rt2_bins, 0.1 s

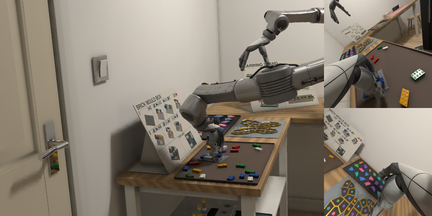R 526 -422 296, 0 0 -100, 100 0 0, 104, tips 9 -10 133, 25 112 135, 7 113 135, -11 113 131. L 658 91 32, -8 -3 -100, 34 94 -5, 1, tips 18 -38 122, 19 -64 123, 7 -47 72, -11 -45 64. Camera 469 1637 528, 24 -95 -19, -97 -23 -6

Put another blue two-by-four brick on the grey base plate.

0 128 128 128 128 128 128 0 128 128 128 128 128 128 128 128 128 128 128 128 128 129 128 132 127 126 255 128 128 128 128 128 128 128 128 128 128 128 128
